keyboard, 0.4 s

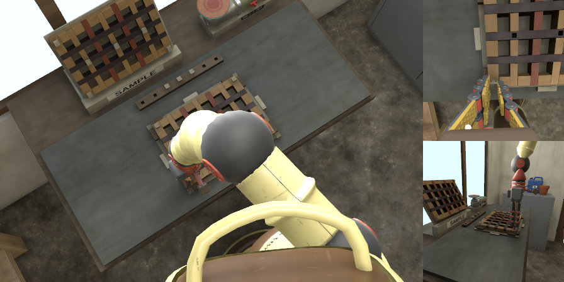R -75 1390 295, -1 100 -2, 84 2 54, 13. Camera 1479, -1 96 28, 100 1 0

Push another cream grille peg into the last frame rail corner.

> d1 f8 s1 x13
